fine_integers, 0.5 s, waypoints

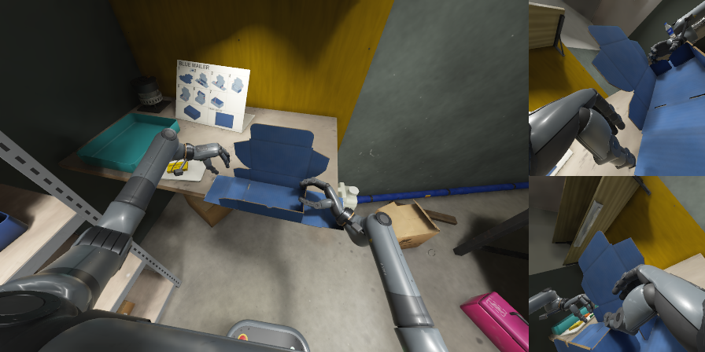R 538 -64 933, 7 99 -12, 91 -1 42, 37, tips 20 23 123, 26 76 124, 6 77 125, -15 78 121. L 653 246 909, 23 -41 -88, -43 77 -47, 36, tips 17 1 124, 24 -52 125, 6 -52 125, -13 -52 121. Base. Head 8 48. Camera 126 12 1457, 66 9 -74, 14 -99 0
53755,-6390,93288,-11040,-16098,-14921,3694,1994,2292,12320,2621,7612,12443,560,7660,12478,-1539,7829,12115,65310,24642,90922,-7449,28428,-7099,3639,1706,118,12381,2390,-5189,12468,560,-5152,12477,-1299,-5176,12083,0,0,0,1412,8372

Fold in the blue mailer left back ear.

53834,-6434,92499,-11141,-15959,-14765,4259,1736,1723,12399,2599,7591,12446,560,7612,12433,-1576,7740,12113,65450,24626,90809,-7441,28450,-7069,2512,1717,-1087,12368,2404,-5100,12474,560,-5129,12445,-1351,-5242,12085,-1,0,1,1417,8371
